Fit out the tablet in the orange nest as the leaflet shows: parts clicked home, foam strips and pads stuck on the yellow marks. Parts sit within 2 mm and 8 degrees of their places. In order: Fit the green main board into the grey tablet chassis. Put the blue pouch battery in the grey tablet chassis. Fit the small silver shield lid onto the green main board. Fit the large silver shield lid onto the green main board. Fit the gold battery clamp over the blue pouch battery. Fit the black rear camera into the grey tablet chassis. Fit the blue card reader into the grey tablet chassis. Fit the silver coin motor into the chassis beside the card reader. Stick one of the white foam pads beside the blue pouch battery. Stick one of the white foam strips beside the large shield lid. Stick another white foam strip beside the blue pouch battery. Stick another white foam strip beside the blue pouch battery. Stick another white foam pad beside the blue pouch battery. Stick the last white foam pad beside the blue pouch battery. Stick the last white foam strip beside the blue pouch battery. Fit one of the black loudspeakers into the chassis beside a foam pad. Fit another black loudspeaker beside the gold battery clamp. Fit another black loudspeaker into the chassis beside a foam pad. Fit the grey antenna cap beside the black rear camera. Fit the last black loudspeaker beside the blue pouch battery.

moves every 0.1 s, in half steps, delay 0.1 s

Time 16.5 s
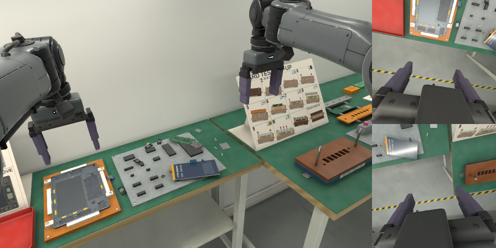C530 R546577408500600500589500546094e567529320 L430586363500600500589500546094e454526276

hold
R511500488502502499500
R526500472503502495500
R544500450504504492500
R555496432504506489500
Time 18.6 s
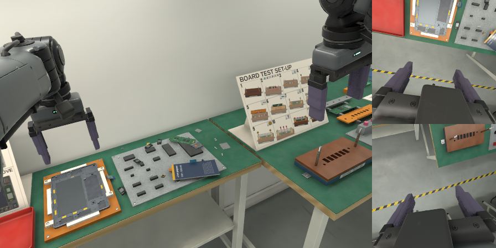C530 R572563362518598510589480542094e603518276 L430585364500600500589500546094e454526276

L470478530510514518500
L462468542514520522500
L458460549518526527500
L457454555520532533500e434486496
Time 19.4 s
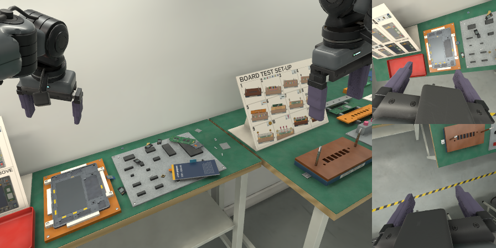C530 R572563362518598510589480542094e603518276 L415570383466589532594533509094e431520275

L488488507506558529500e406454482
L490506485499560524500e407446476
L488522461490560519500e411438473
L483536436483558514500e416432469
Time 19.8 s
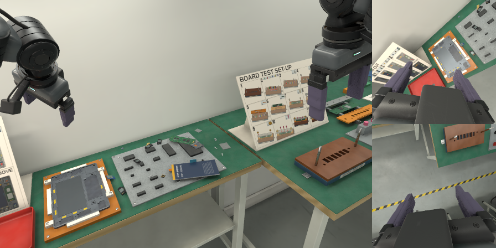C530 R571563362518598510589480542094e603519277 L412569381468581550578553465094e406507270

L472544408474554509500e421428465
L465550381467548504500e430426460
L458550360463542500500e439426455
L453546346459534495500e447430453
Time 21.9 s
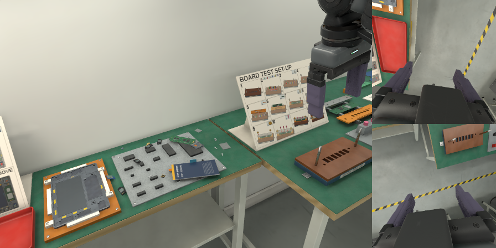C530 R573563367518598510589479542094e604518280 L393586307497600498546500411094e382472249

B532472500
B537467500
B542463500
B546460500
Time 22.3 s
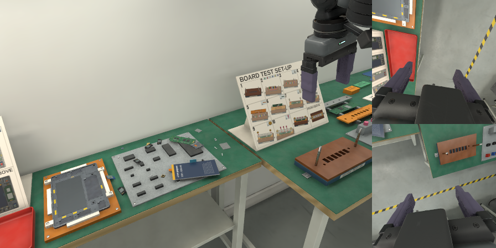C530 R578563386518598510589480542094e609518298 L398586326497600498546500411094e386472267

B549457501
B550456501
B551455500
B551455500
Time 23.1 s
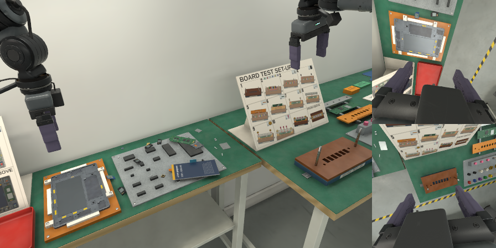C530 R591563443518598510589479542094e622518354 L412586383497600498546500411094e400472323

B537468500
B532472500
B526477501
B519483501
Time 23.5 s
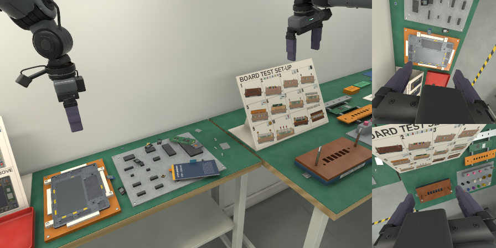C530 R596563464518598510589479542094e628518376 L417586403497600498546500411094e405472344

B513489500
B506494499
hold
hold
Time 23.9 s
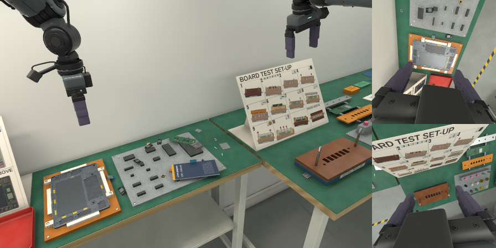C530 R598563470518598510589480542094e630518384 L419586409497600498546500411094e407472352

hold
hold
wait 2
R500502500 L500502500
R500508500e500508500 L500508500e500508500
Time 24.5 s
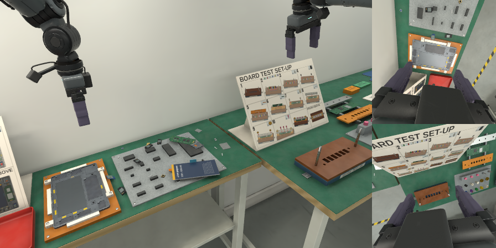C530 R598563469518598510589480542094e630518384 L418586409497600498546500411094e407472352

R500518500e500520500 L500518500e500518500
R500528500e500532500 L500528500e500530500
R500538500e500538500 L500538500e500538500
R500548500e500540500 L500548500e501544502
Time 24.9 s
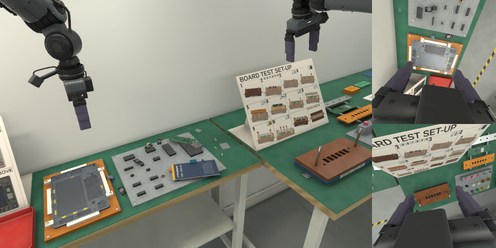C530 R598567469518598510589480542094e630522384 L418590409497600498546500411094e407476352

R500550500e502540499 L500550500e503546503
R500548500e502540499 L500548500e501544502
R500542500e500540500 L500542500e500542500
R500538500e500540500 L500538500e499540498
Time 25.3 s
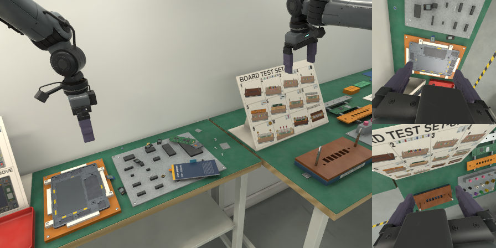C530 R598578469518598510589479542094e630531384 L418600409497600498546500411094e407486353

R500536500e500540500 L500538500e500538500
R500540500e500540500 L500540500e500540500
R500540500e500540500 L500538500e500540500
R500540500e500540500 L500538500e500540500
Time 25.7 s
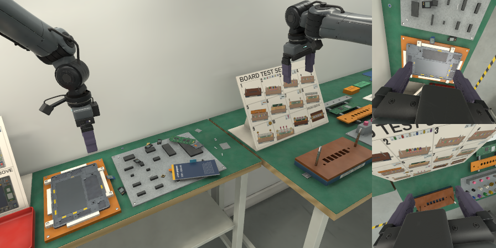C530 R598587469518598510589480542094e630540384 L418609409497600498546500411094e407494353

R500540500e500540500 L500540500e500540500
R500540500e500540500 L500540500e500540500
R500538500e500540500 L500540500e500540500
R498538501e500540500 L500540500e500540500
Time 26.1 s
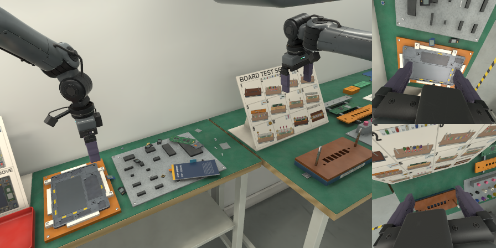C530 R598597469518598510589480542094e630551384 L418619409497600498546500411094e407506353

R500538500e500540500 L500540500e500540500
R500540500e500540500 L500538500e500540500
R500540500e500540500 L500538500e500540500
R500536500e498540501 L500536500e499536498
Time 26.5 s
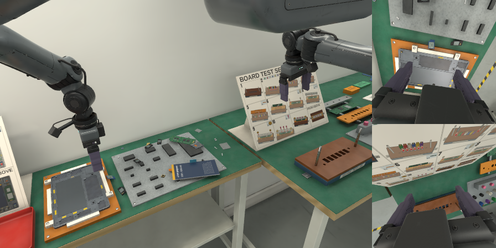C530 R598604469518598510589480542094e630558384 L418627409497600498546500411094e407512353

R500526500e497542500 L500526500e497532497
R500514500e497526500 L500514500e497520497
hold
hold
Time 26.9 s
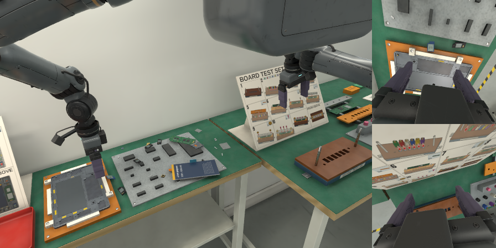C530 R598610469518598510589480542094e630566384 L418633409497600498546500411094e407519352

hold
hold
hold
L539500522
L581500544
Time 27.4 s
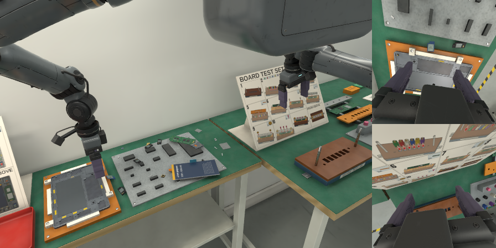C530 R598610469518598510589480542094e630566384 L419633409496600498547500412094e407520354

L599502552
L591502546500502500500
L553500526
L516500510
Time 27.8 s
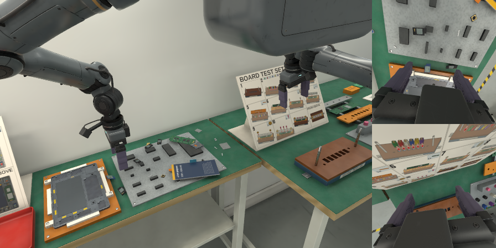C530 R598610469518598510589479542094e630566384 L437633419497600499546500411094e410526363

hold
hold
L538500520
L576500538
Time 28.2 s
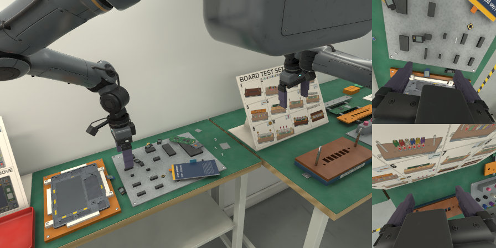C530 R598610469518598510589480542094e630566384 L439633420497600498546500411094e410527365

L594500549e529528572
L584500544e530524569
L549498527
L516500507
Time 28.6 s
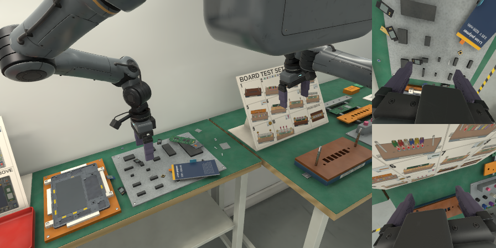C530 R598610469518598510589479542094e630565384 L457633429497600499546500411094e416532379

hold
hold
L537500519
L575500539
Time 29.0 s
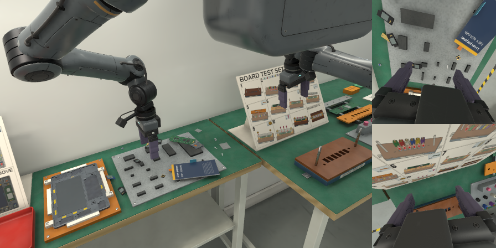C530 R598610469518598510589480542094e630566384 L459633430497600499546500411094e417533381

L594500549
L584500544e549514571
L549500524e530500548
L515500508
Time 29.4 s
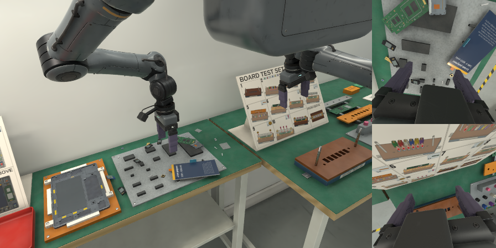C530 R598610469518598510589479542094e630566384 L477633439497600499546500411094e427538395

hold
hold
L540498519e524498535
L578498539e552496568
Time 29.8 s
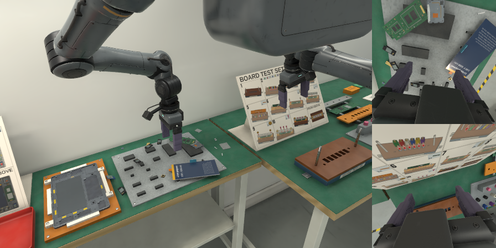C530 R598610469518598510589480542094e630566384 L479633441497600498546500411094e431538400

L594498549e567490582
L584500544e566488572
L548500525e542494540
L515500508e512498511
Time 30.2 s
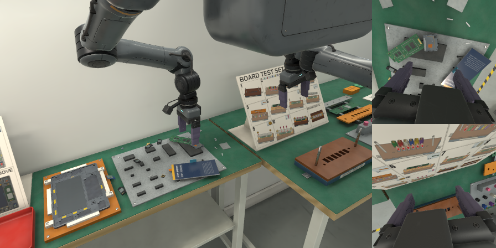C530 R598610469518598510589479542094e630566384 L496633449497600499546500411094e442536413

hold
hold
L538500520
L578500539
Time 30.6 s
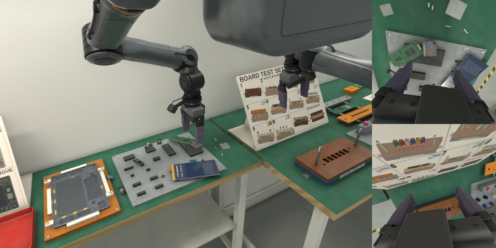C530 R598610469518598510589480542094e630566384 L498633450497600499546500411094e444536414

L595498548
L585498541
L549498524
L515500508
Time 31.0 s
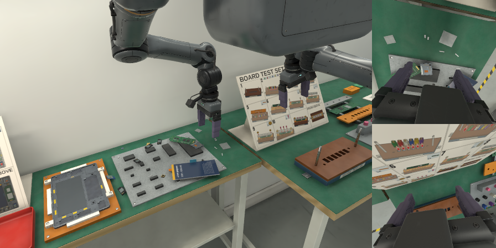C530 R598610469518598510589479542094e630566384 L516633459497600498546500411094e461537423

L498500501
hold
L498500501500502497460
L481500505500514497460
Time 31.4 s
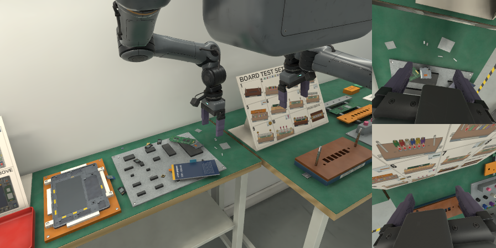C530 R598610469518598510589480542094e630566384 L518632460497600498546500411094e463537424

L458500512500530500460
L437500519502546499500
L426502521500556497500e451466497
L419504521500560497474
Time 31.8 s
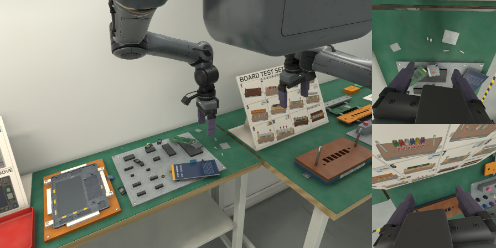C530 R598610469518598510589480542094e630566384 L510633463498600499525500403078e457535423

L421506525500562497500
L427522522500564497500
L437538519500560497500
L459542511502536499500
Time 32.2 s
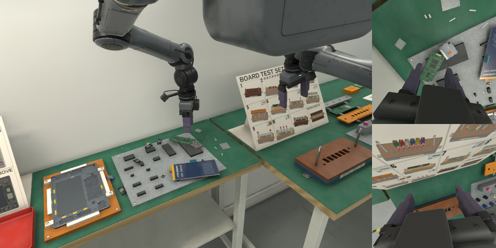C530 R598610469518598510589480542094e630566384 L492635468500600500478500402052e449528422

L480536504500514500500
L496522501500504500500
hold
hold
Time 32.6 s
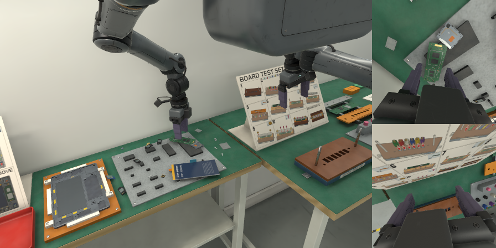C530 R598610469518598510589480542094e630566384 L487643469500600500462500408052e450530422

hold
L500514500
L500528497
L502528496
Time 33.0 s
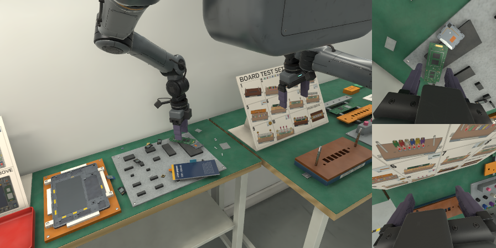C530 R598610469518598510589480542094e630566384 L486645470500600500462500408052e450531422

L500522500
L500516503
L500512500
L502508499
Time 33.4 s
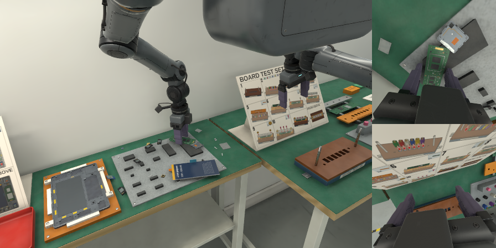C530 R598610469518598510589480542094e630566384 L487649469500600500462500408053e453534422

hold
hold
L499502498
L499500498502500499485
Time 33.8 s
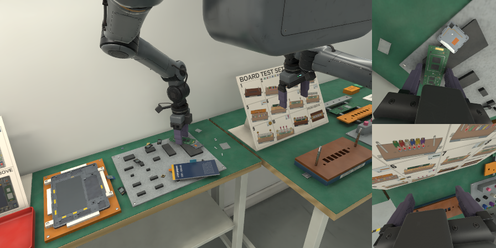C530 R598610469518598510589480542094e630566384 L487649469500600500462500408052e453534422

hold
hold
L501500502
hold
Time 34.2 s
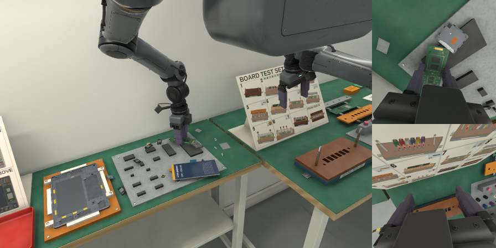C530 R598610469518598510589480542094e630566384 L486649469500600500462500408042e453534421

hold
L500498500
L500490500
L500482500
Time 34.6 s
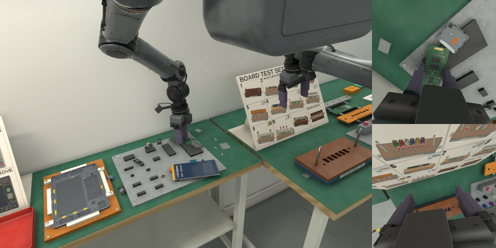C530 R598610469518598510589480542094e630566384 L487649469501600500462500408042e453534421

L500472500
L500468500
L498478501
hold
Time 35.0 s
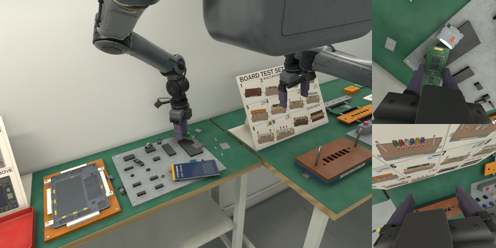C530 R598610469518598510589480542094e630566384 L487643469501600500462501408042e449531421

L502500499
hold
hold
hold
L480500483500506500500e479490494
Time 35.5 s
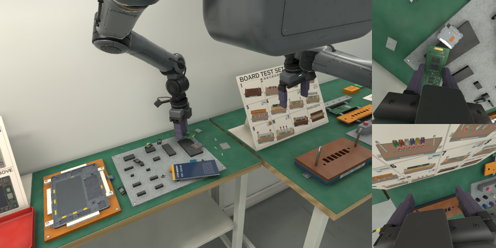C530 R598610469518598510589480542094e630566384 L487642469501600500462500408042e449530422

L458500462500512500500
L432500445500518500500
L421500431500524500500
L417500426501526502500
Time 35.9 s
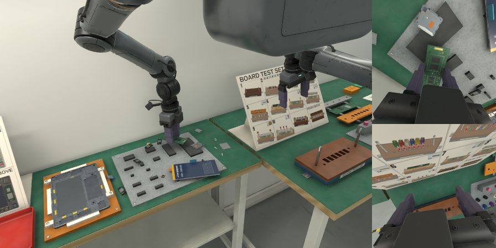C530 R598610469518598510589480542094e629566384 L474642458500600500450500414042e436526414

L417500426501526502500
L417500426500524500500e435470442
L415500428500524500500e443468441
L414500426500526500500e446474433
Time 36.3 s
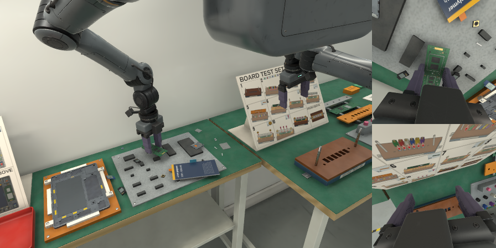C530 R598610469518598510589480542094e629566384 L457642444500600501436501423042e424522404

L417502426500526500500e449486418
L416502425500524500500e454490411
L416500425501524502500e458490404
L415500428501526502500
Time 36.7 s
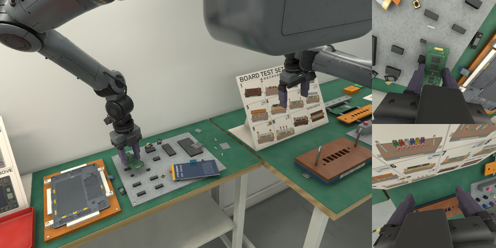C530 R598610469518598510589480542094e629565384 L439643427500600501422500437042e413518387

L417502426500524500500e474486417
L417506429500520500500e482490416
L419510429500518500500e488492429
L437512444
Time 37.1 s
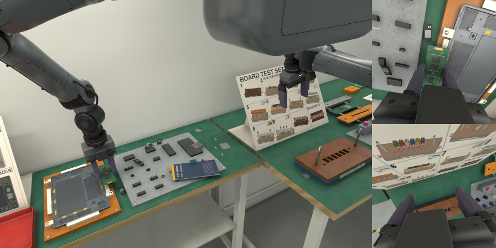C530 R598610469518598510589480542094e629565384 L420643411500600502413500451042e407515367

L456512464
L479506484501500502500
L493502495
hold
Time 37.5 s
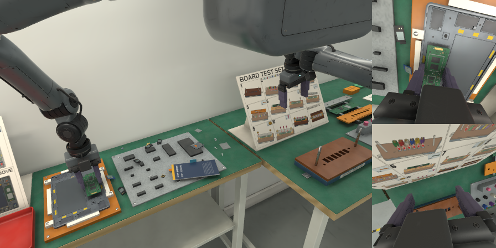C530 R598610469518598510589480542094e630566384 L412645404499600502411500454042e406514360

hold
L503508500
L504516499
L503514500
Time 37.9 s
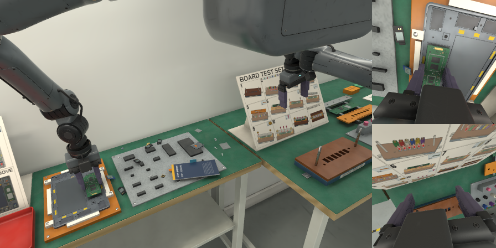C530 R598610469518598510589480542094e630566384 L412647404499600502411500454042e406515360

L500506500500502500510
L499502498500502500505
hold
hold
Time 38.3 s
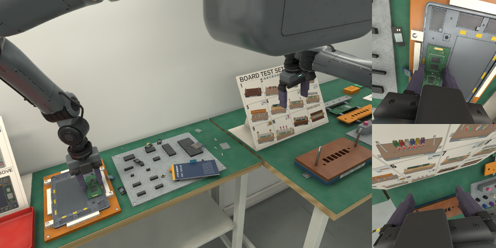C530 R598610469518598510589480542094e630566384 L413648404499600502411501455043e406516361

hold
L501500502
L500498500
L500498500500498500460
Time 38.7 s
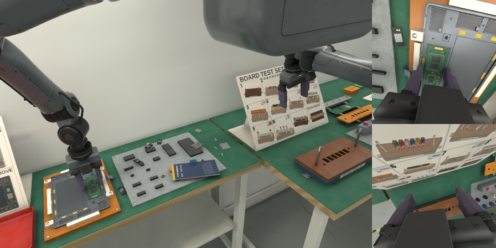C530 R598610469518598510589480542094e630566384 L413648404499600502411500455047e406516361

L500498500500498500460
L500498500500500500467
hold
hold
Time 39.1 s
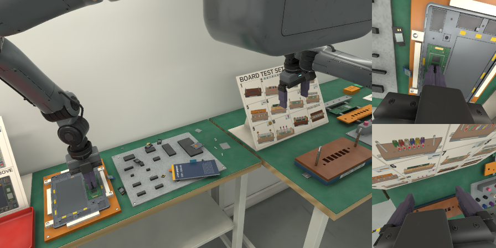C530 R598610469518598510589480542094e630566384 L413647404499600502411501454000e406515361

hold
L500502500498500501500
L500502500496500498500
L500504500
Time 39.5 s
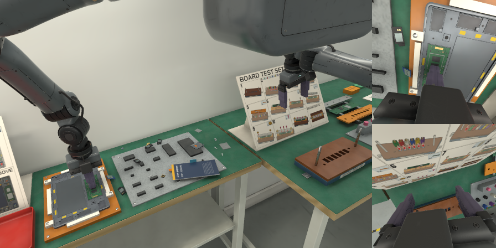C530 R598610469518598510589480542094e630566384 L413648404499600501411500454000e406515361

L500508500
L500512500
L500518500
L502520499
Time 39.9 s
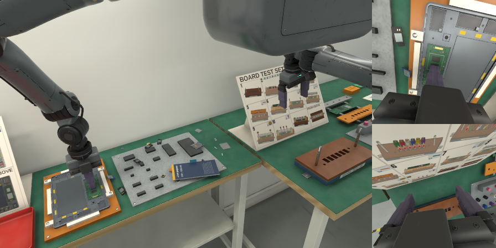C530 R598610469518598510589480542094e630565384 L412648404500600500411501454000e406516362

hold
hold
L502504499
L506490500498498501513
